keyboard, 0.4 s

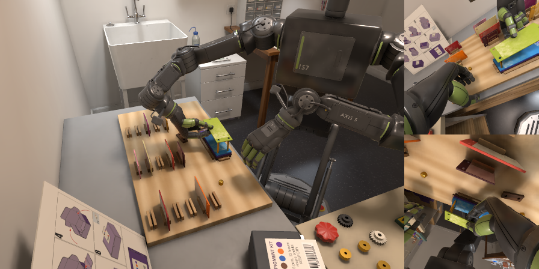R 26 516 740, 99 10 5, -10 99 5, 0, tips 15 40 124, 23 53 125, 6 53 125, -10 42 56, -22 41 51. L 162 529 615, -6 99 13, 91 0 41, 35, tips 15 -22 125, 21 -71 125, 4 -72 126, -12 -73 122, -27 -75 109. Base. Camera 618, 0 59 81, 100 0 0

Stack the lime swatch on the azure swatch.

R> f11 s1 i2 thumb -1 0 0
